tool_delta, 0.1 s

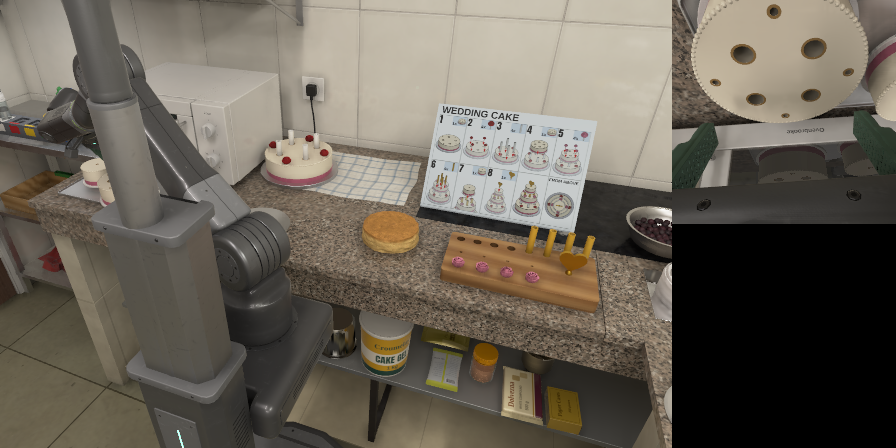R -628 607 1293, 18 86 47, -94 0 35, 110. Base. Camera 743, 0 54 84, 100 1 0

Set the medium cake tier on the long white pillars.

R516502490505496491500 B500500500
